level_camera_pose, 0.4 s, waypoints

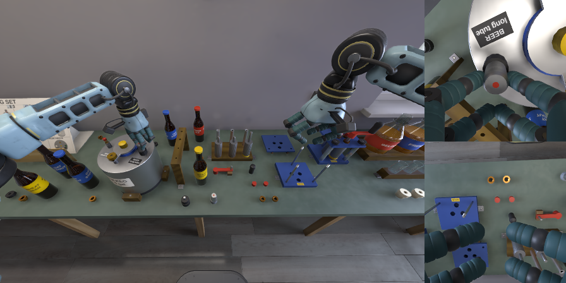R 260 299 301, 0 100 0, -100 0 2, 16, tips 18 -16 109, 19 17 109, -19 16 109, -19 -16 109. L -259 406 400, 0 100 0, -77 0 63, 17, tips 18 17 131, 19 -17 131, -19 -6 127, -19 6 127. Base. Head 0 45. Camera 1371, 0 71 70, 100 0 0
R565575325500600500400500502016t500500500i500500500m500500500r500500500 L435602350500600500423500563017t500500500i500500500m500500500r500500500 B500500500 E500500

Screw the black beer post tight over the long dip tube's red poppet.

R565575325500600500400500502017r500500499 L437601346500600500513500599003t500489496i500517493m500506497r500494497
